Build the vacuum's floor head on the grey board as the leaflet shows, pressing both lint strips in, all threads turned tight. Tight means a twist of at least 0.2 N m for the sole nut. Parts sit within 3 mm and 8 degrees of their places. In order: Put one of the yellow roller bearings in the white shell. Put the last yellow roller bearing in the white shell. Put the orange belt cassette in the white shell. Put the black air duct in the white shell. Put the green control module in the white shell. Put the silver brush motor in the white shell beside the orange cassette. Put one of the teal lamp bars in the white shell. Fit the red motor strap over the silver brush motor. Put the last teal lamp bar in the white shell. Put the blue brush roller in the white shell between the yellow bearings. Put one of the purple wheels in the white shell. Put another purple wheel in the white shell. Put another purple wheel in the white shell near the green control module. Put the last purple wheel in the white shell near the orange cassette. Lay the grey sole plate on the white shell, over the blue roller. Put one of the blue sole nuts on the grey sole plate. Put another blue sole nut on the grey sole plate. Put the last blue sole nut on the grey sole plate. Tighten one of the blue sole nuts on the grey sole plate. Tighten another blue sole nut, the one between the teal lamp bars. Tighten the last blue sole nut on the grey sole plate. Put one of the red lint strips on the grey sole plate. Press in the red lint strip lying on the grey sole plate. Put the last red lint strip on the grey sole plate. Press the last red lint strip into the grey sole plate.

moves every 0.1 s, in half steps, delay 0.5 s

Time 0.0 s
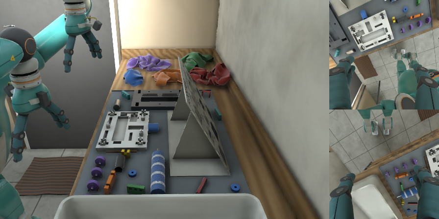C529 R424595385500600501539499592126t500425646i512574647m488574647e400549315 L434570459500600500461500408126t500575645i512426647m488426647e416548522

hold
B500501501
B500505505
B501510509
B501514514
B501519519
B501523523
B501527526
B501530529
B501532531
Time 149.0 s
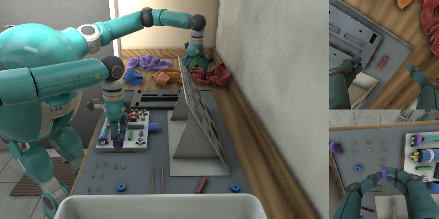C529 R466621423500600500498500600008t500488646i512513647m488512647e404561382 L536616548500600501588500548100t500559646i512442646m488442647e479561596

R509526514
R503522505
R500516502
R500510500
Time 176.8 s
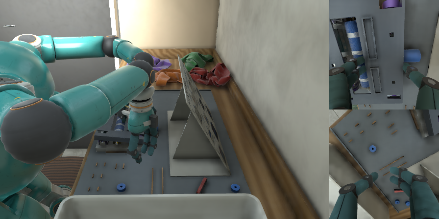C529 R486616397500600500547500588025t500478645i512520646m488520646e455553329 L474633469486599501598514489081t500549646i512450647m488453647e444580533

L500504500
hold
L500502500
L500502500502500500500
hold
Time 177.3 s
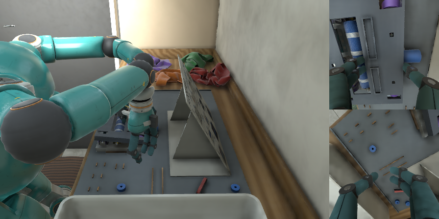C529 R486616397500600500547500588025t500478645i512520646m488520646e455553329 L474634469486599501598514489081t500549646i512450647m488453647e444580533

L500500500
hold
hold
Lt500493500i500506500m500504500
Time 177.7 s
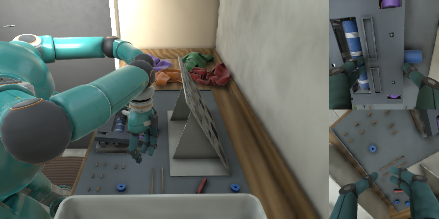C529 R486616397500600500547500588025t500478645i512520646m488520646e455553329 L474635469486599501598514489081t500549646i512450647m488453647e444580533

Lt500499500i500500501m500500501
Lt500501500i500498500m500498500
Lt500503500i500498500m500497500
Lt500504500i500497500m500497500
Lt500503500i500499500m500497500
hold
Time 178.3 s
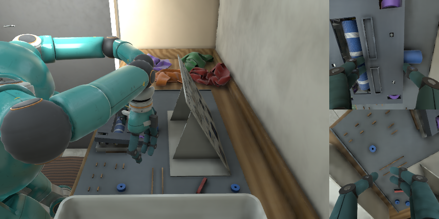C529 R486616397500600500547500588025t500478645i512520646m488520646e455553329 L474635469486599502598514489081t500550646i512450647m488453647e444581533

Lm500497500
hold
hold
L498500500m500497499
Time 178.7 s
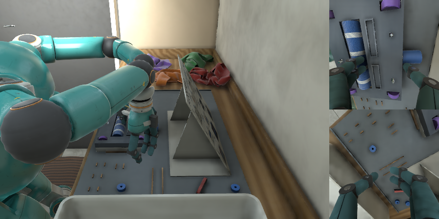C529 R486616397500600500547500588025t500478645i512520646m488520646e455553329 L474635469486599502598514489087t500553646i512447647m488450647e444580533

L498498500
L500494500
L500490500m500499500
L500484500t500501500
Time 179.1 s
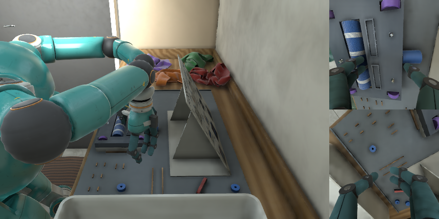C529 R486616397500600500547500588025t500478645i512520646m488520646e455553329 L474635469486599502598514489088t500553646i512448647m488450647e444580532

L500480500
L500478500
L500478500
L502482500
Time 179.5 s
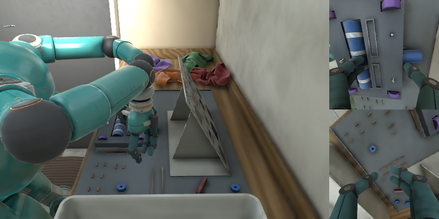C529 R486616397500600500547500588025t500478645i512520646m488520646e455553329 L474634469486599502598514489089t500553646i512448647m488447646e444580532

L502490500
L500496502
hold
L500500500
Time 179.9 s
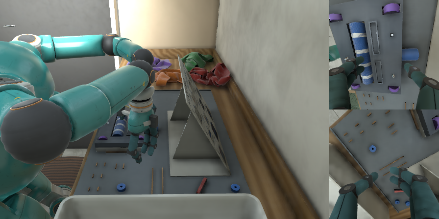C529 R486616397500600500547500588025t500478645i512520646m488520646e455553329 L474629469486599502598514489090t500554646i512448647m488447647e444578532

hold
hold
Rt500497501i500503501m500503501
Rt500485505i500515504m500516504
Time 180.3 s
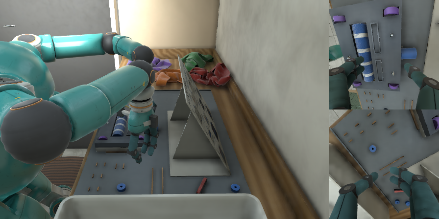C529 R486616397500600500547500588025t500478645i512520646m488520646e455553329 L474627469486599502598514489090t500554646i512448647m488447647e444577532

Rt500467505i500534504m500535504
Rt500458501i500541501m500541501
Rt500463496i500538496m500538496
Rt500479495i500524495m500524495
Rt500488497
hold
Rt500497499
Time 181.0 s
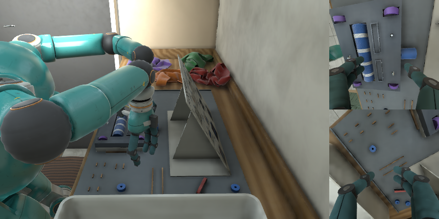C529 R486616397500600500547500588055t500463650i512535650m488535650e455553329 L474627469486599502598514489090t500554646i512448647m488447647e444577532

Ri500501500m500501500
R500494500t500508499i500491500m500491500 L500486500
R500486500t500512499i500487500m500487500 L500464502500496500500
R507488497500496500500t500511500i500488500m500488500 L495444522500480498500
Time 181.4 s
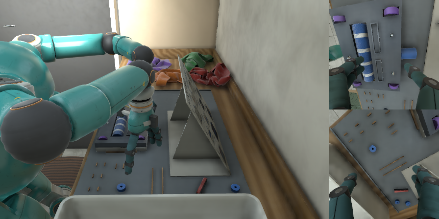C529 R486616397500600500547500588126t500428646i512572647m488572647e455553329 L474627469486599502598514489090t500554646i512448647m488447647e444577532

R520500494500486500500t500509500i500489500m500489500 L487434552498458498500e471446559
R533514489500474500500t500507500i500488500m500488500 L479442586498440498500e450438588
R542524485500464500500t500506500i500489500m500488500 L475462607501426496500
R549532482500458500500t500506500i500489500m500489500 L470482618503418497500
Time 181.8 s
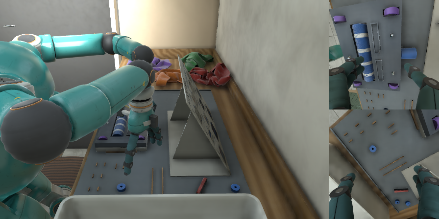C529 R486616397500600500547500588126t500427646i512572647m488572647e455553329 L474626469486599502598515489090t500554646i512448647m488447647e444576532

R553532481500456500500t500507500i500488494m500488494 L470494620503418497500
R557532482500454500500t500508500i500488491m500488490 L470500620503418497500
R559530482500454498500t500509500i500487485m500487485 L470500620504418499500
R559528484498454498500t500509496i500489489m500489489e523508517 L472500619504420499500
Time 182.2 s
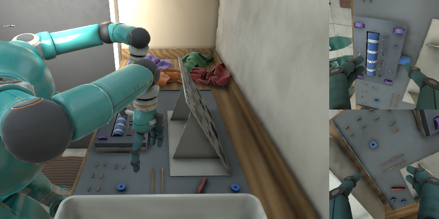C529 R490615395500600500537500593098t500440646i512555647m488555647e456553329 L471614480488599497598512518090t500554646i512448647m488447647e438566544

R560526488498452500500t500509493i500491493m500491494e528506522 L472500619506418499500
R563520493500450500500t500509489i500497498m500497498 L472502619506420499500
R565518494500450500500t500512487i500497499m500497499 L473504615506422501500
R566516498500450498500t500511491 L476508603506430501500
